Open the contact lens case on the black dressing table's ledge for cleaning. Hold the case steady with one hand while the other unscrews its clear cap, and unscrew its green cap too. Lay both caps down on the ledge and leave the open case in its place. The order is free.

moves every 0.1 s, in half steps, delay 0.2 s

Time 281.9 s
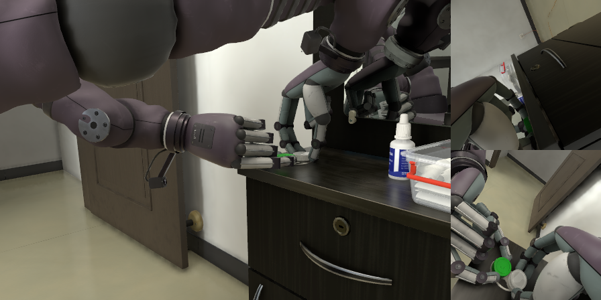C512 R532538413498600499448500585020t514524639i524561640m506558640r491537558l477536552e479492334 L522539410589521541458501591006t516468637i514431639m507462565r491464558l477464552e382478411

R496496502500504500500 L500496494501498499500
R496496502500506500500 L500496494501496499500
R496498502503506500500 L498496496500494500500
R496498502503506500500 L498498496500494500500
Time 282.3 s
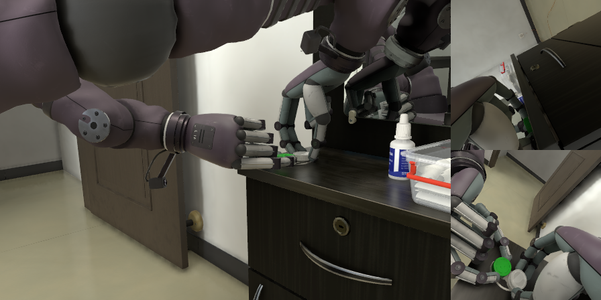C512 R532538412498600499449500586020t514525639i524561640m505557640r491537558l477536552e480492333 L522539410589520542457500590006t516468637i514431639m507462565r491464558l477464552e382477410

R496496499501506499500 L498498496501494501500
hold
R497496500500504500500
Rt509535487i496479492m500487494
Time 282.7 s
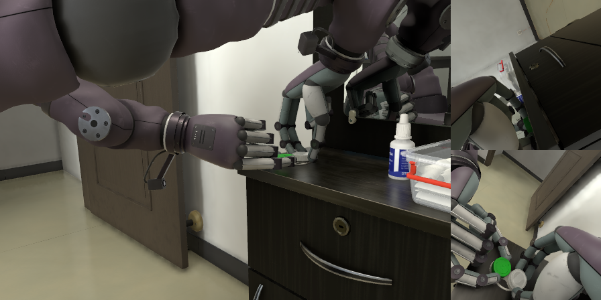C512 R532538412498600499452500588019t514525639i524561640m505557639r491537558l477536552e480492330 L522539409587520545455499589006t516468637i514431639m507462565r491464558l477464552e383476408

hold
hold
hold
R497498500500502500500 L499498499500498500500
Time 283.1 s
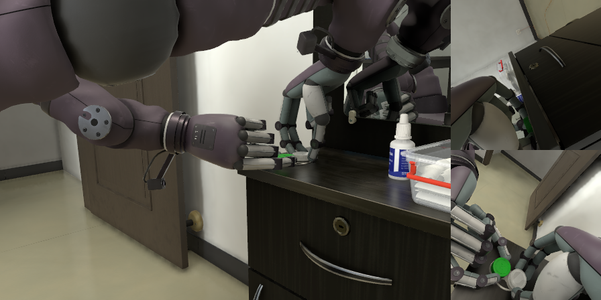C512 R532538412498600499453500588019t514525639i525562640m505556639r491537558l477536552e480492330 L522539410587521545454499589006t516468637i514431639m507462565r491464558l477464552e383475407

R497498500500504500500 L499498499500496500500
R499498499500506500500 L499498499500494500500
R497496497503506500500 L497496497500494500500
R498496496503508500500t508535486i495478490 L497496497500492500500
hold
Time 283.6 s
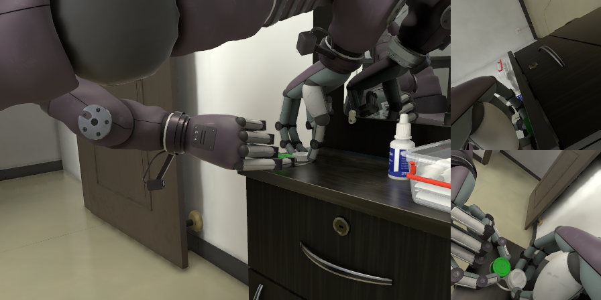C512 R532538412498600499454500589019t515525639i525562640m505556639r491537558l477536552e480492329 L521539410586521547453499588007t515468637i514431638m507462565r491464558l477464552e384475405

R500498497500506500500 L499498499501494499500
hold
hold
hold
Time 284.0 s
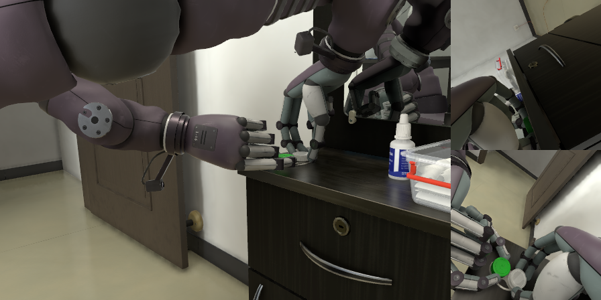C512 R532538412498600500456499590019t515525639i524562640m505556639r491537558l477536552e481492327 L521539410585520549450499587007t515468637i514431638m507462565r491464558l477464552e385474403

hold
Rm501488495
hold
R499496499500504500500 L497496500500498500500
L499496501500496500500
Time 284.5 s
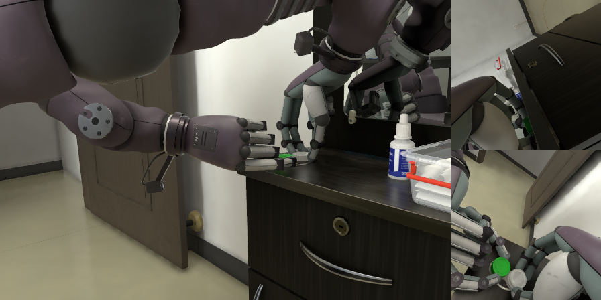C512 R532538412498600500457499590019t515526639i524562640m506557640r491537558l477536552e481492327 L521539409585520549450499586007t515468637i514431638m507462565r491464558l477464552e385474403

R497498497500506500500 L499496501500494500500
R498498496500506500500 L499498501500492500500
R498498496500508500500 L499498501500492500500
R498496496501508499500 L500498503500492500500
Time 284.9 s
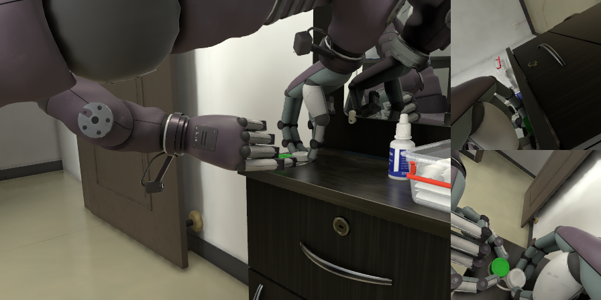C512 R532538412497600500459499591019t515526639i524563640m507557640r491537558l477536552e481491326 L521539409584520551448499585006t515467637i514430638m507462565r491464558l477464552e385473402

hold
hold
R497498497500502500500 Lt503462480i510562464
hold
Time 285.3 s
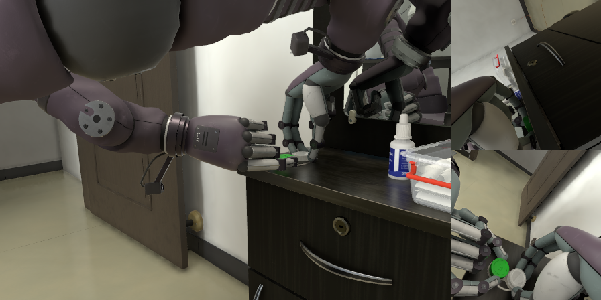C512 R532538412498600501462498592019t514526639i524563640m507557640r491537558l477536552e481491324 L521539409582520553446499584006t515467637i514429638m507462565r491464558l477464552e386472400

hold
hold
R498498496500502500500t510534487i496476490 L497498503500496500500
R498498496500504500500 L497498503500494500500
R500498494500506500500 L497498503500492500500
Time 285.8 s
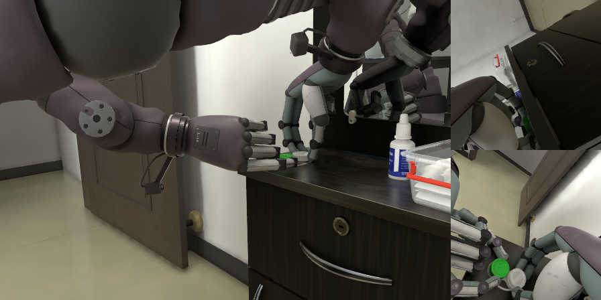C512 R532538412498600501462498592019t514526639i524562640m507557640r491537558l477536552e481491324 L521539409582521553446499584006t514467637i514429637m507462565r491464558l477464552e386472400

R500498494500508500500 L497498503500492500500
R501498496500508500500 L496498504500492500500
L497496506500492500500
R498498496500504500500
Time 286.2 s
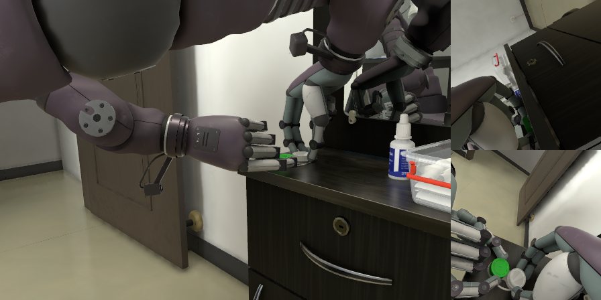C512 R532538411497600502464497593019t515526639i523562640m507557640r491537558l477536552e481491322 L521539409581521555444500583006t513467637i514429637m507462565r491464558l477464552e386472398

hold
L499498504501496499500
hold
Rm499490495
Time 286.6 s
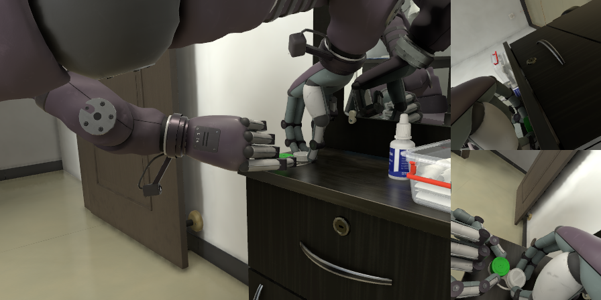C512 R533538411497600502466497594019t517526639i523563640m507556640r491537558l477536552e482490321 L520539410579521557442500581005t513466637i515430637m507462565r491464558l477464552e387471396

Lt507462480i509561466
Rt506533487i497475489m499495498
Rt505536486i497471487m500494499
Rt505534487i497469487m500497501
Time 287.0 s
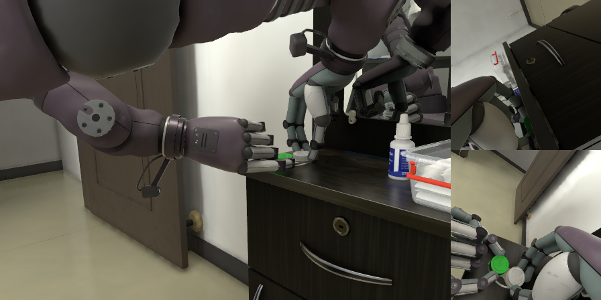C512 R533538411498600503467497594015t518527639i522564641m506551637r491537558l477536552e482490321 L520539410579520557441500581005t513466637i515430637m507462565r491464558l477464552e387471396

hold
Ri496468486m500497499
hold
Rt503519494i497481494m500498499 L504496504500500500500t503477491i504538487
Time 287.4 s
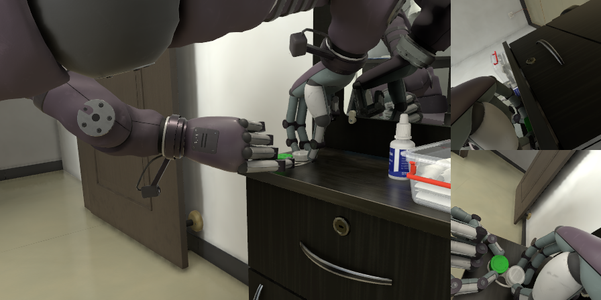C512 R533538411498600502467497594013t517529639i523565642m505549639r491537558l477536552e482490321 L520539410579520558441500581005t514466637i515430637m507462565r491464558l477464552e387471396

Rt500502500i499498500m500499500 L504496504500504500500t500498500i500504500
R490498499497496500500t500498500i499502500m500502500 L504496504500508500500t500502500i499498500
R489498501497494500500t500497499i500504499m500504500 L503500506500514500500i499495500
R487498502497490500500t500490500i500508499m500515501r500499502l500499502 L503498500499518499500i499497500
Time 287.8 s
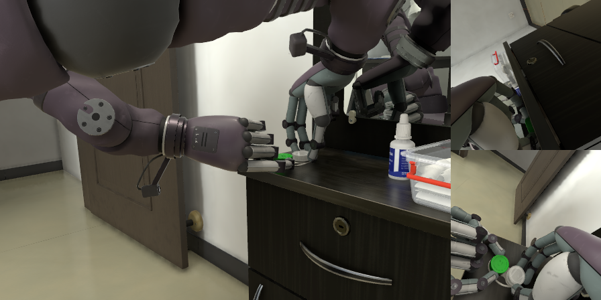C512 R533538411497600503467497594015t517528639i523566642m505549639r491537558l477536552e481490321 L520539409580520557442500581008t514470638i518433638m507462565r491464558l477464552e387471396

R490498502499490499500t499489500i500508499m501518501r500498506l501498505 L501498499499520499500t501503502i500496503m500503510r500504509l501503508
R492498503499490499500t499492501i500503500m501516501r500498506l501498505 L500498494499520499500t501499501i499503502m500503513r500504511l501504510
R493498505499492499500t499498501i500496500m501505501r500499507l501499506 L498496496499520499500t501500500i500509500m500501507r500502506l501502505
R492498503499492499500i500492500m500499501r500498506l500498505 L498496496500520500500t501495498i501514497m500499497r500499497l500499498
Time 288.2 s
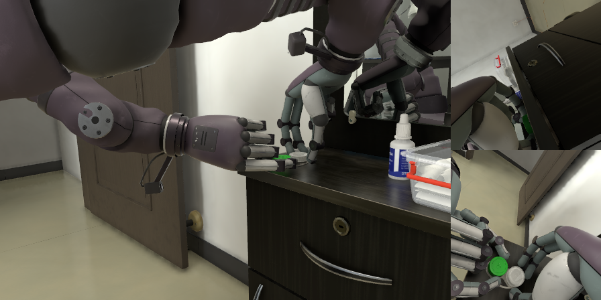C512 R532538411497600501463498593034t516520639i523574641m505563640r491535560l477535554e481490322 L521539409584521550449500586010t514470638i515427638m507463567r491465559l477465553e385473402

R493498502499494499500r500498505l500498504 L499496499500516500500t500514501i500504501m500500504r500500503l500500503
R496498499499496499500m500498500r500498503 L499496499500512500500t500515501i500502502r500501505
R497496500i500498500l500500501 Lt500515501
Rr500500501 Lt500504501i500500501
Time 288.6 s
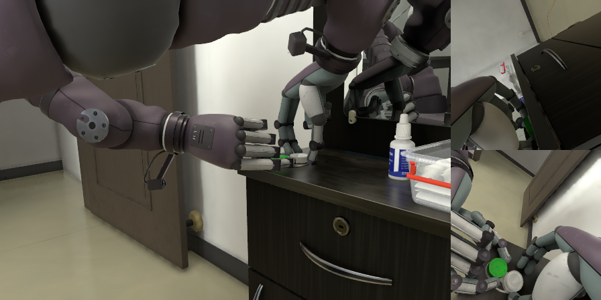C512 R531538412498600500459499591035t515517640i523567641m506567641r491532569l478532562e481490324 L522539408589521540459500591013t515477639i515434640m507465576r491467567l478468560e382477411

Lt500498500i500499500
Lt500496500
hold
hold
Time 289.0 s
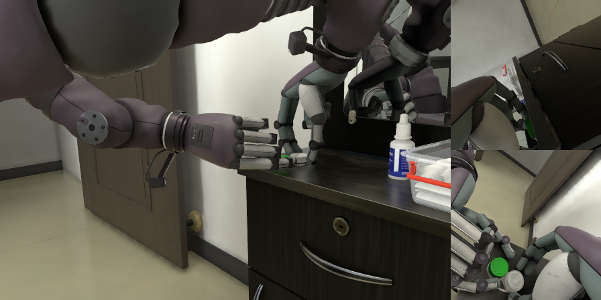C512 R531538412498600500458500591034t515518640i523566641m506566641r491532570l478532562e481490325 L522539408590521539461501592021t515486640i515434641m507465580r491468570l478468563e382478412

R496498499 L497498497
R494498497e504510498 L496498496501502499500
R491498495 L494498495
R491498492500498500500 L491498495
R490498493 L491498495500502500500
R493496493
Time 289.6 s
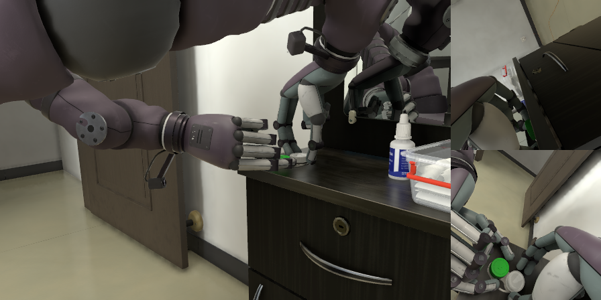C512 R530538412498600500458500591034t515518640i523566641m506566641r491532570l478532562e481491323 L521539408590520538461500592019t515483640i515433641m507465580r491468570l478468563e381478412

R493498496 L494498497
hold
hold
hold
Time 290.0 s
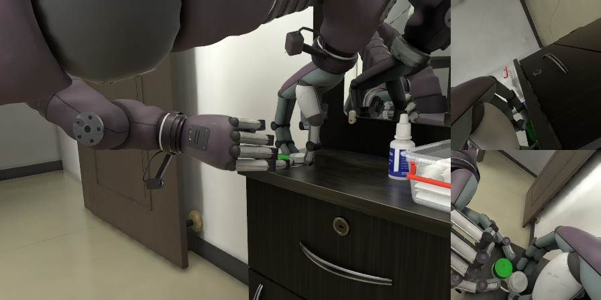C512 R529538411498600500458500591034t515518640i523566641m506566641r491532570l478532562e482491322 L520539407590521537462500592019t515483640i515433641m507465580r491468570l478468563e381478412

R499496499
Rt500506500i500494500m500495500
R497496497
Ri500494500m500495500
Rt500500499i500499500m500495500
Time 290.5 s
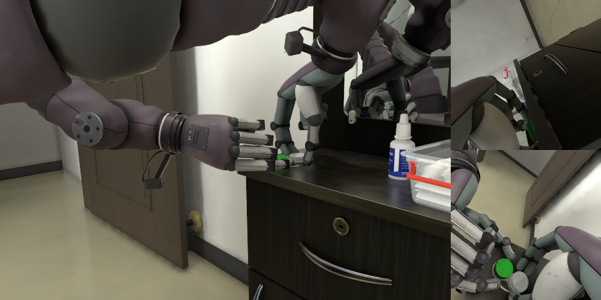C512 R529538411498600500458500591029t515520640i523563641m506564641r491532570l478532562e482491322 L520539407590521537462500592019t515483640i515433641m507465580r491468570l478468563e381478412

R499498499t500507498i500496498m500497498
Rt501521494i499490496m500492496r500500497l500500498
Rt503533490i498484494m499487493r500500496l500500497
Rt502526492i498487495m499489495
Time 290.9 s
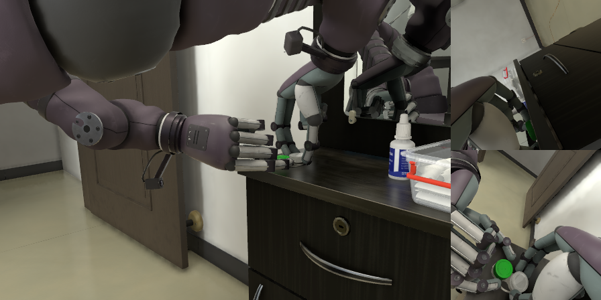C512 R529538410498600500458500591023t515522639i524560640m506561640r491532570l478532562e482491321 L520539407590521537462500592019t515483640i515433641m507465580r491468570l478468563e381478412

Rt503525493r500501496l500501497
Rm500488495l500501497
Ri497486495r500501497l500501497
Rt503525492r500501497l500501497
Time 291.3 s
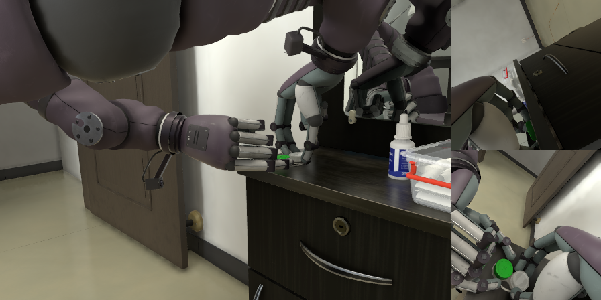C512 R529538410498600500458500591021t515524639i525560640m505561640r491533564l478533558e482491321 L520539407590521537462500592019t515483640i515433641m507465580r491468570l478468563e381478412

hold
Rt503526492r500501497l500501497
hold
Rr500501497l500501498
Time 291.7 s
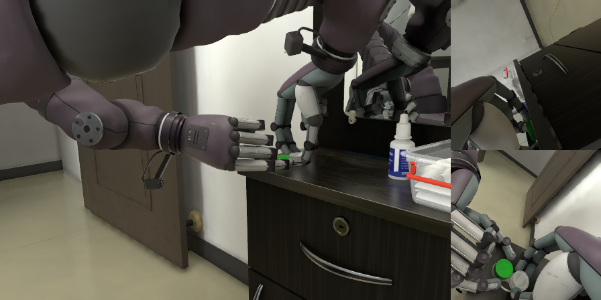C512 R529538410498600500458500591021t515524639i524560641m506561640r491534561l477534554e482491321 L520539407590521537462500592019t515483640i515433641m507465580r491468570l478468563e381478412

hold
hold
Ri497485494r500501499l499501499
R500498500
R503498503
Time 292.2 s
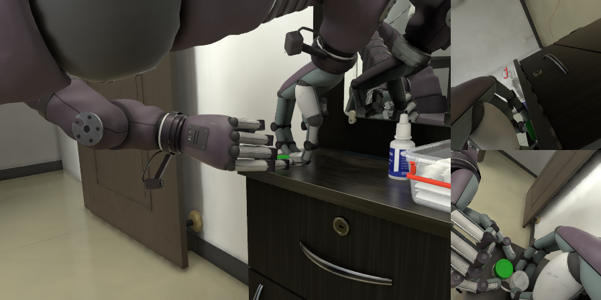C512 R529538410498600500458500591021t515524639i524560641m506561640r491535558l477535552e482491321 L520539407590521537462500592019t515483640i515433641m507465580r491468570l478468563e381478412

R506498505
R506498508t504527491m500487494
R506496508t504528491i497484494
R506496505
Rt503529491m500486494
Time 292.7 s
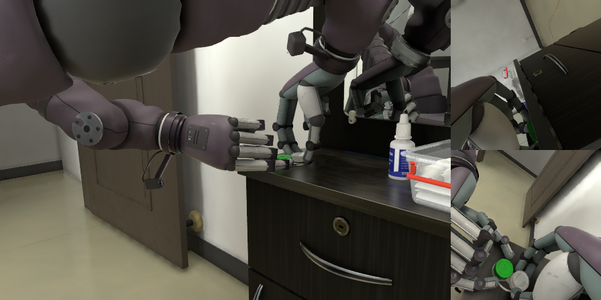C512 R530538411498600500458499591021t515524639i524560640m506560640r491536557l477536552e481491323 L520539407590521537462500592019t515483640i515433641m507465580r491468570l478468563e381478412

Rt503530490i496483493
Rt503531490
hold
hold
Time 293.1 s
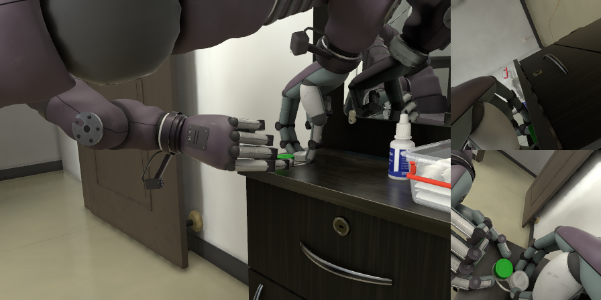C512 R531538412498600500458499591021t516524639i524560640m506560640r491536557l477536552e481492325 L520539407590521537462500592019t515483640i515433641m507465580r491468570l478468563e381478412

L499498501
R497498500 L503498503
R497498500501500501500 L504498504
R499500499 L506496505499498499500
L506496505
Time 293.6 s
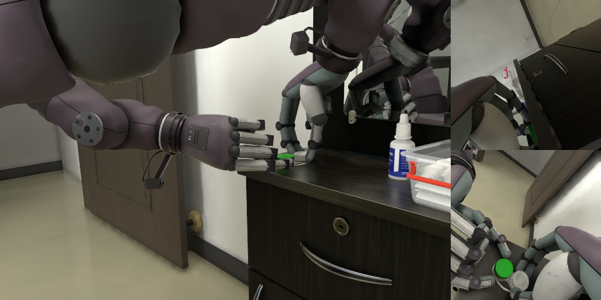C512 R531538412498600500458500591022t516524639i523560640m506560640r491536557l477536552e481492325 L520539407590521537462500592019t515483640i515433641m507465580r491468570l478468563e381478412

hold
L501496501
hold
R497498500
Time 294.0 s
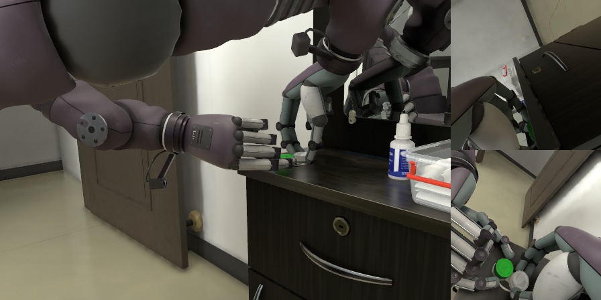C512 R531538412497600500458499591022t516524639i523560640m506560640r491536557l477536552e481492325 L522539408590521538461501592019t515483640i515433641m507465580r491468570l478468563e381479412

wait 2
L500498500t500495500i500506500
hold
Li500506500
Lt500501500i500501500
Lt501483496i502518493m500500498r500500498l500500498
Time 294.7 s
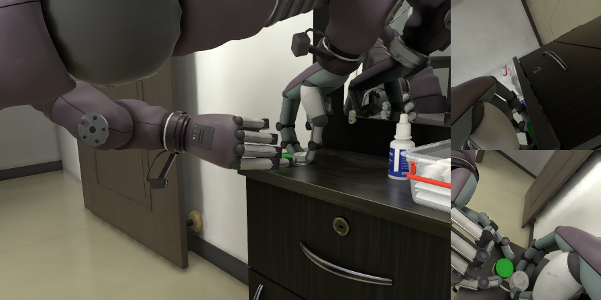C512 R531538412497600500458499591021t516524639i523560640m506560640r491536557l477536552e481492325 L522539408590521538461501592014t515480640i515437641m507465580r491468570l478468563e382479412

Lt503464488i505535482m500500496r500500496l500500497
Lt505451479i507545471
Lm500500496r500500496l500499497
Rt502532489i498482493m499485493 Lt505452479i508545472m500500496r500499496l500499497
Lt505454479i508547471m500500496l500499497
Rt503535487i497481492m499484492 L499496499t505456480m500500496r500499497l500499497
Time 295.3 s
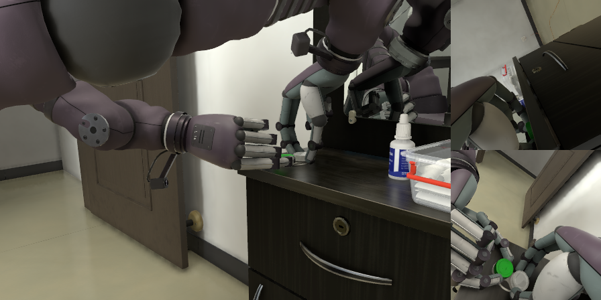C512 R531538412497600500457499591021t515524639i523560640m506560640r491536557l477536552e481492325 L522539409590521538461501592009t515475639i515438640m507465575r491468565l478467559e382479412

Rt504535487 L497496500t505458481i508551470m500500496r500499497l500499497
Rm500484493
L496498502t504459481i508552469m500499496r500499497l500499497
hold
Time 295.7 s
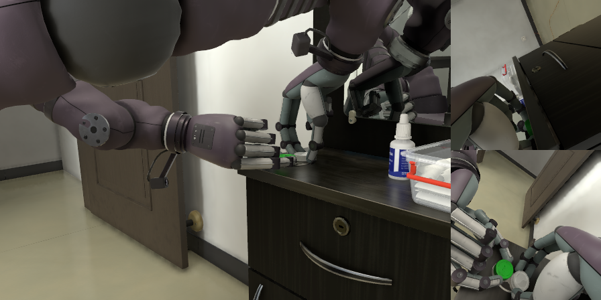C512 R531538412497600500457499591021t514524639i524559640m505560640r491536557l477536552e481492325 L522539409590521538461501592007t515473638i515436640m507465570r491466561l478466556e382479412

hold
Lm500498498r500498499l499499499
L497496500
hold
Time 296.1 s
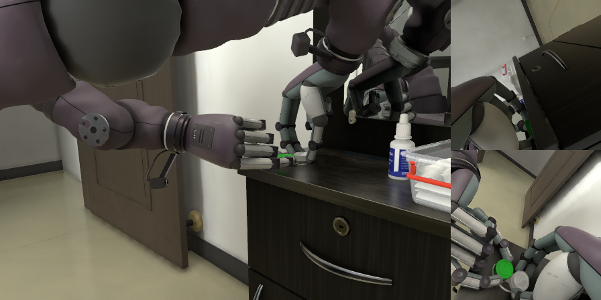C512 R531538412497600500457499591021t514524639i524560640m505560640r491536557l477536552e481492325 L522539409590521538461501592008t515472638i515435640m507464567r491465559l478465553e381479413

hold
R499498499501502499500t506534487 L497496500500498500500
L497496500500496500500
R498498496500504500500 L497496500500494500500
R497498497500504500500 L497498500500494500500
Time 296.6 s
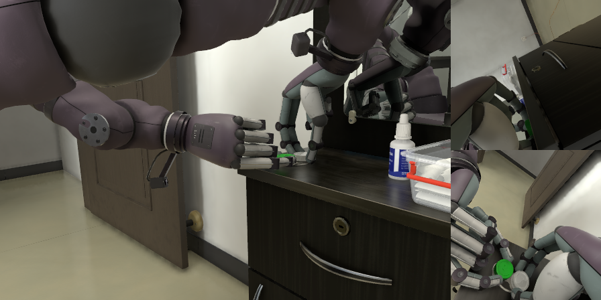C512 R531538412497600500458499591021t514524639i524560640m505560640r491536557l477536552e481492325 L522539409590521538461501592009t515472638i515435640m507462565r491463558l477464552e381479413

R498498496500506500500 L497498500500492500500
hold
L497496500t504461482i508553468
L497498503500496500500
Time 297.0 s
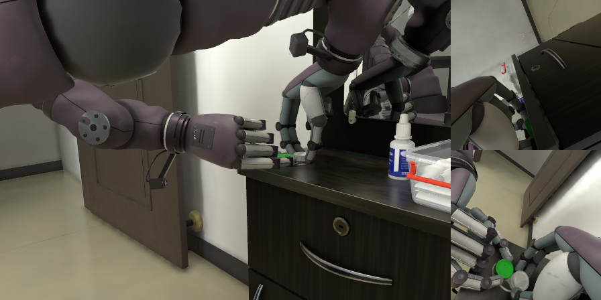C512 R531538412497600501460498592021t515525639i524560640m506561640r491536557l477536552e481491323 L522539409589521541458501591008t515472638i515434640m507462565r491463558l477464552e382477410

hold
hold
hold
hold
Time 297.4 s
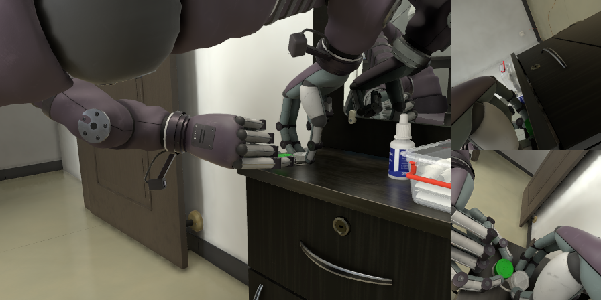C512 R531538412497600501461498592021t515525639i524560640m506561640r491536557l477536552e481491323 L522539409588521542456501590008t515472638i515434639m507462565r491463558l477464552e383477409

R499498499500502500500 L499496501501498499500
R500498497500504500500 L499496501501496499500
R498498496 L499496501500494500500
R498498496501504499500 L497496503500492500500
R498498496501504499500 L497496503500492500500
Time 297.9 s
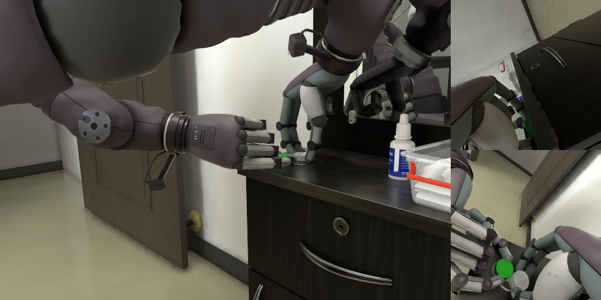C512 R531538412497600501461498592021t515525639i524560640m506561640r491536557l477536552e481491323 L522539409588520543456501590008t515472638i515434639m507462565r491463558l477464552e383477409

R500498494500506500500 L497498503500492500500
R500500494500504500500t506533488i496480492m500482491 L497498503
hold
hold
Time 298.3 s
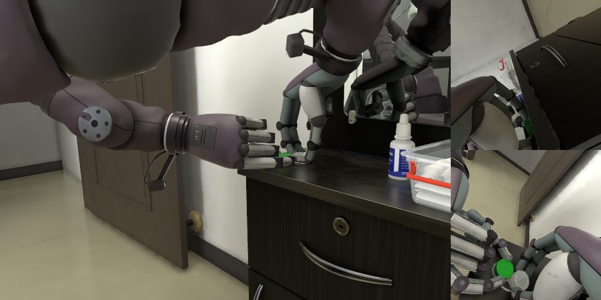C512 R531538411497600502464498593021t514525639i524560640m506561641r491536557l476536552e482491321 L522539409586521546453501588008t515471638i515434639m507462565r491463558l477464552e384475406

R500498497
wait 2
R500498494500502500500 L496498504501496499500
R500498494500504500500 L496498504503494500500
L496498504501492501500
R500500494500506500500 L497498506501492501500
